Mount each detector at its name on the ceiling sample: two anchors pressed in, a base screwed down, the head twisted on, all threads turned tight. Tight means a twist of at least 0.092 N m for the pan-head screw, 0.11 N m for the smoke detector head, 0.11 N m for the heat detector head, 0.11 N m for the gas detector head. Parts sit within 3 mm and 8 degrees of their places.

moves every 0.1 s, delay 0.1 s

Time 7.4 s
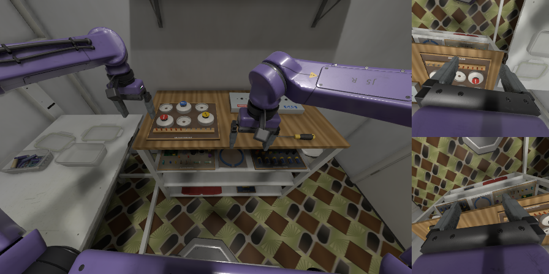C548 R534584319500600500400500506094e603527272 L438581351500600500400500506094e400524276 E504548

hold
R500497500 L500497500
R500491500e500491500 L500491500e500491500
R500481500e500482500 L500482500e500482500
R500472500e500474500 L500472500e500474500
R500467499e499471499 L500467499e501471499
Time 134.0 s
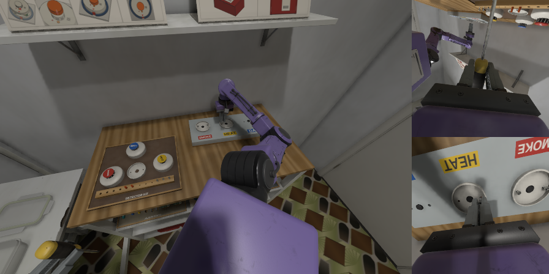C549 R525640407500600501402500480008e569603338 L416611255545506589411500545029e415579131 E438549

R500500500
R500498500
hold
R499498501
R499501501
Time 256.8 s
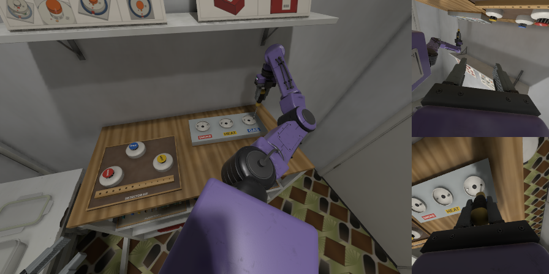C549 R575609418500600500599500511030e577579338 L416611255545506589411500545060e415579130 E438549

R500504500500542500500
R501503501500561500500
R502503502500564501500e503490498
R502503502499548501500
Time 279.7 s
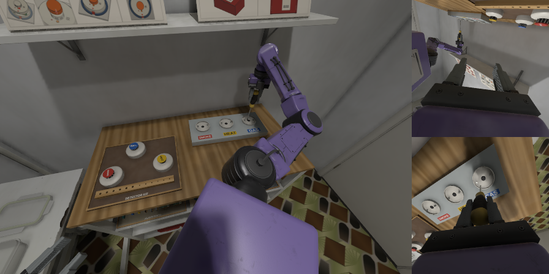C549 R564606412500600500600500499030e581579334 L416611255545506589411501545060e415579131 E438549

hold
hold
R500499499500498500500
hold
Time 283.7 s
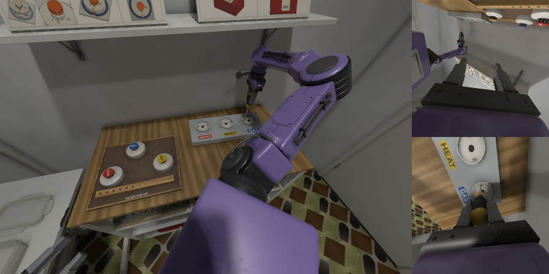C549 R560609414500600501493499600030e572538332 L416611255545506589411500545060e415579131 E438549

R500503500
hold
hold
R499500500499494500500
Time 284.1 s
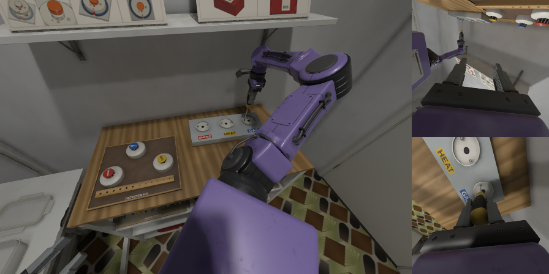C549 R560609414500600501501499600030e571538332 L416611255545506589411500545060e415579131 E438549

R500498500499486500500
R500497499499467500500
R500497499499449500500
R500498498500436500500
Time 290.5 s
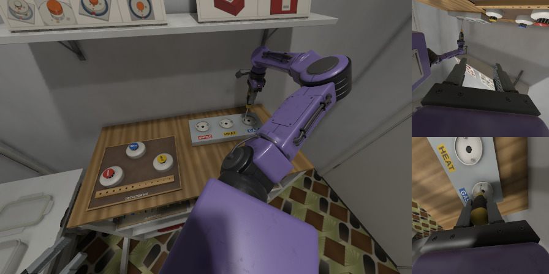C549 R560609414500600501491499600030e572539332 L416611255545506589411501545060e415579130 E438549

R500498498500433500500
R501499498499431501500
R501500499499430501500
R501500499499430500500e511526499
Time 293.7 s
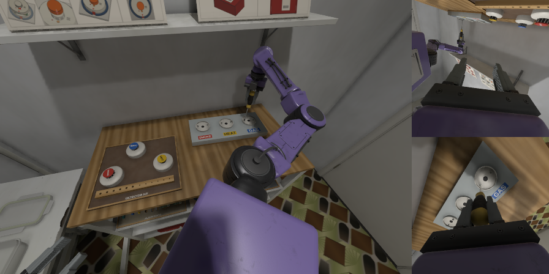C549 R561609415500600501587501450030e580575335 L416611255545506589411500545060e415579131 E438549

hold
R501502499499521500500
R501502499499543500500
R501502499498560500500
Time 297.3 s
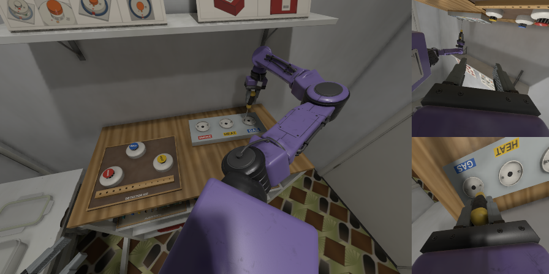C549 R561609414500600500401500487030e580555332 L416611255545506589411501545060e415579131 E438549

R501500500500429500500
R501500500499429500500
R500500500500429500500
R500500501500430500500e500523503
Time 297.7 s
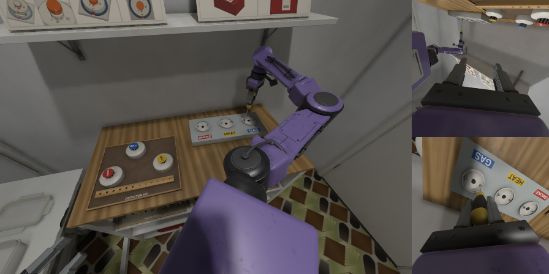C549 R561609414500600500442500419030e581562332 L416611255545506589411500545060e415579131 E438549

R500500501500430500500
R500500501499430500500
R500500501499430500500
R499500500500430500500
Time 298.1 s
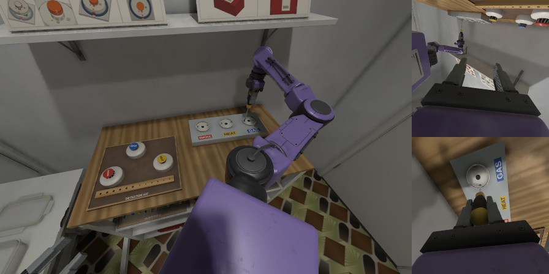C549 R561609414500600500519500402030e581570334 L416611255545506589411500545060e415579131 E438549

R499500500500430501500
R498500500500430501500
R498500500500430501500e495519504
R498500500500430500500
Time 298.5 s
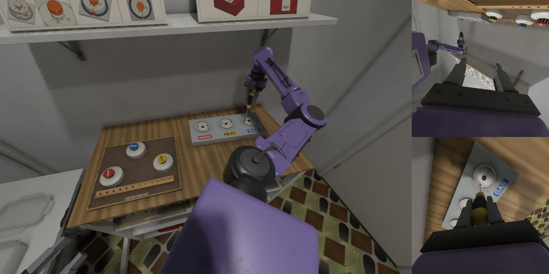C549 R561609415500600500584500446030e580575335 L416611255545506589411500545060e415579131 E438549

R498500500500433500500
R499502499499452500500
R500504499499478500500
R501504499499514500500
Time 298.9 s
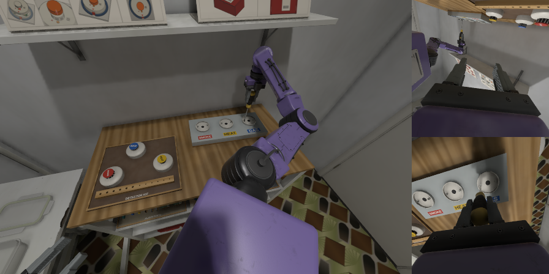C549 R561609415500600500598500519030e578580337 L416611255545506589411500545060e415579131 E438549

R501503499499542501500
R501502499499561500500
R501502499499564500500e504487497
R501502500498548500500
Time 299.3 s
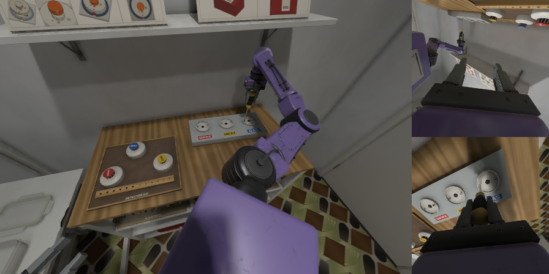C549 R561610415500600501599501489030e580578336 L416611255545506589411500545060e415579131 E438549

hold
hold
R500502499499503500500
hold
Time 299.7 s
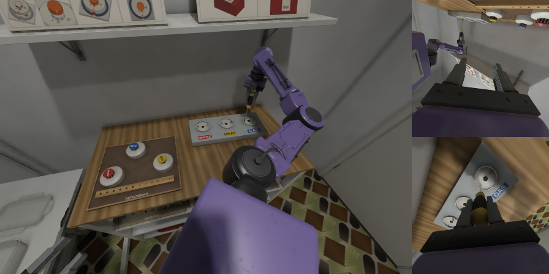C549 R561610415500600500587501450030e580576336 L416611255545506589411501545060e415579131 E438549

hold
hold
R501502500498522500500
R501502499498543500500
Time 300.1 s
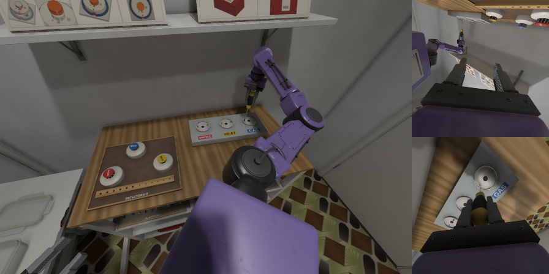C549 R561610415500600501586501450030e580576335 L416611255545506589411500545060e415579131 E438549

R501502499499560500500
R501502498499566500500
R501502498498567500500
R501502499498567500500
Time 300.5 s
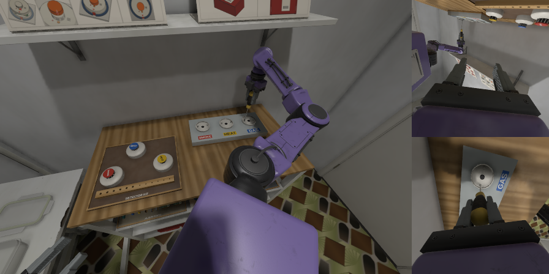C549 R561610415500600501547501412030e581572334 L416611255545506589411500545060e415579131 E438549

R500502499498567500500e500485498
R500502498498567500500
R500502498498567500500
R499502498498567500500
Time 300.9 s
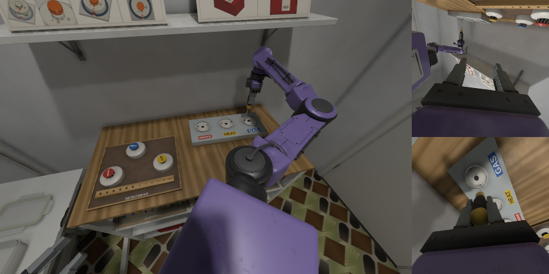C549 R561610414500600501473501404030e582567333 L416611255545506589411501545060e415579131 E438549

R499502498498567500500
R499502499498567500500
R499502499499567500500
R499502499499567500500e496481498
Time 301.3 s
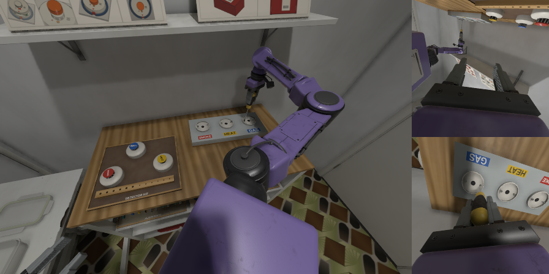C549 R561610414500600501414500448030e581560332 L416611255545506589411500545060e415579131 E438549

R499502499499568500500
R499502500499567500500
R499502501498567500500
R499502501498567500500
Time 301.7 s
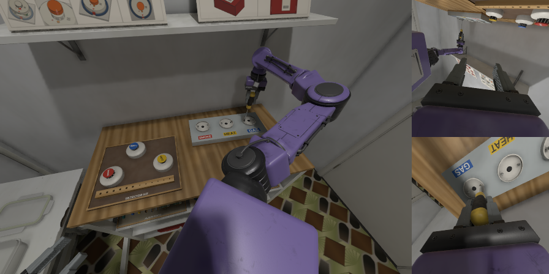C549 R561610414500600501402499522030e580553332 L416611255545506589411500545060e415579131 E438549

R499502501498567500500e489480502
R499502500499567500500
R499502500499567500500
R499502500499563500500
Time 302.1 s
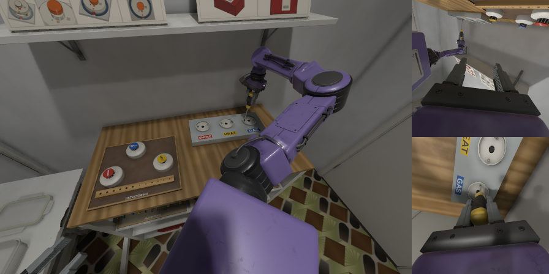C549 R560610414499600501444499583030e577546332 L416611255545506589411500545060e415579131 E438549

R499500500
R499498500498512500500e497498502
R500498499498477500500
R500498499499452500500
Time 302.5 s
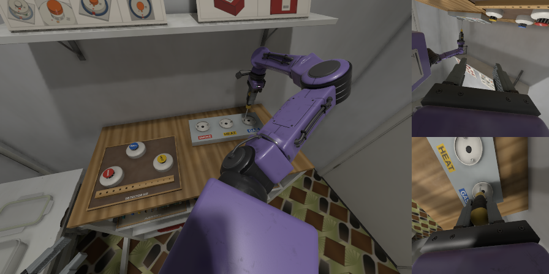C549 R560610414500600501493499600030e574541332 L416611255545506589411501545060e415579131 E438549

R501498498500437500500
R501498497500432500500e512523499
R501499498500430501500
R501500499500430500500
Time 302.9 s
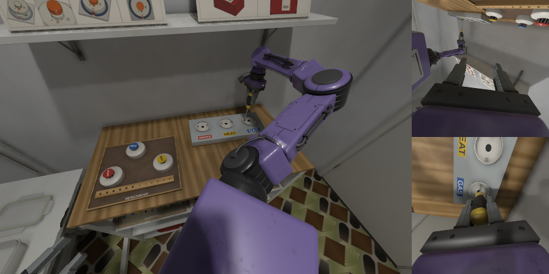C549 R560610414500600500437500577030e577547332 L416611255545506589411500545060e415579131 E438549

R501501500500430500500
R501501500500430500500
R501501500500430500500e506524501
R501501501500430500500
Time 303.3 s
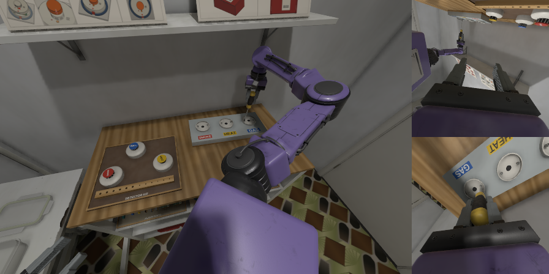C549 R561609413500600500400500507030e580554332 L416611255545506589411500545060e415579131 E438549

R501501501500430501500
R501501502500430501500
R500501501501429501500
R500501501501429501500
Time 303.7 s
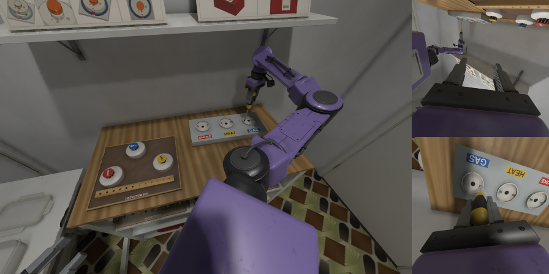C549 R561609414500600499426499433030e581561333 L416611255545506589411500545060e415579131 E438549

R500501501501430501500
R500501502501430501500e500522502
R499501502501430501500
R499501502501430501500
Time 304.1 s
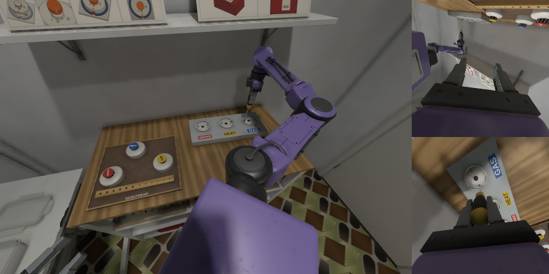C549 R561609414500600499499499400030e581568334 L416611255545506589411500545060e415579131 E438549

R499501502501430500500
R499501501501430500500
R499501501501429501500
R499501501501429501500e495520505
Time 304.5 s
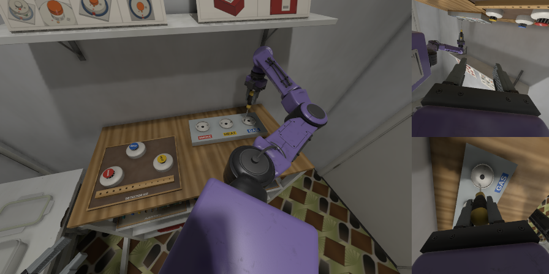C549 R561610415500600499572500430030e580574335 L416611255545506589411500545060e415579131 E438549

R499501501500430501500
R498501501501434500500
R499503500501453500500
R499504500501478500500
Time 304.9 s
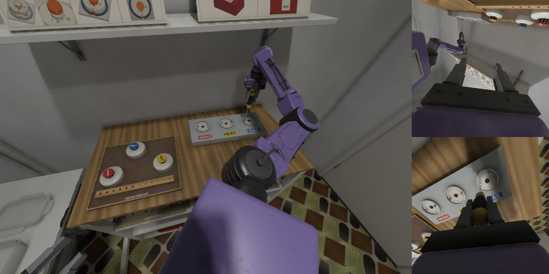C549 R561609415500600499600500504030e578579337 L416611255545506589411500545060e415579131 E438549

R501505500500513501500
R501505501500542501500
R502505501499561501500
R501505501499565500500
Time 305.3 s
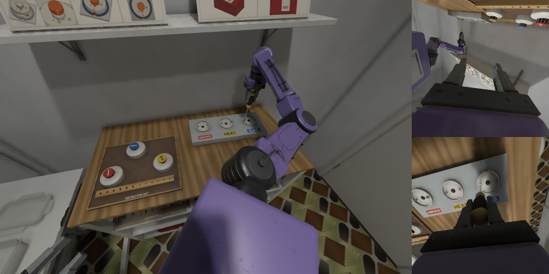C549 R561609415500600500600500508030e579580337 L416611255545506589411500545060e415579131 E438549

R501505501499548500500
R501505501499527500500
hold
hold
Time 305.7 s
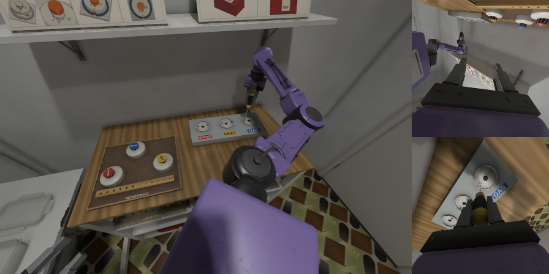C549 R561609415500600500587501452030e580576336 L416611255545506589411500545060e415579131 E438549

hold
R501496501
R499488500
R489486499e497497503
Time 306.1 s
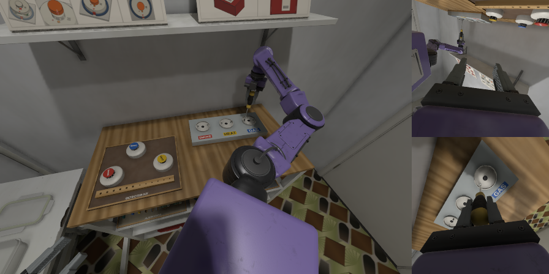C549 R561609415500600500586500450030e580575336 L416611255545506589411500545060e415579131 E438549

R477489496
R469495494
R469498494500497500500
R479500497500483500500
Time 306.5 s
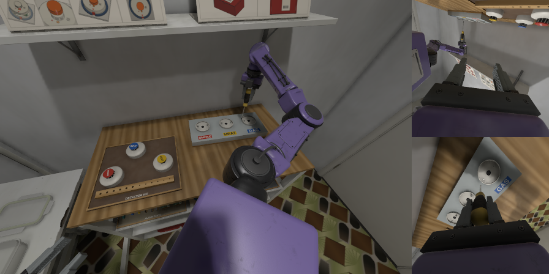C549 R554606413500600500586500449030e579574337 L416611255545506589411500545060e415579131 E438549

R489500499500466500500
R496500500500453500500
R498500500500448500500
R499499500500446500500
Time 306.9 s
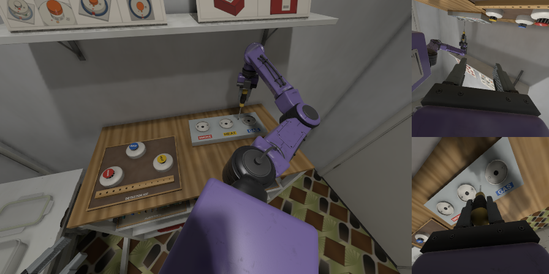C549 R550606413500600500599500485030e578576338 L416611255545506589411500545060e414579130 E438549

R499501500500449500500
R500508500500464500500
R500515500500481500500
R500518499
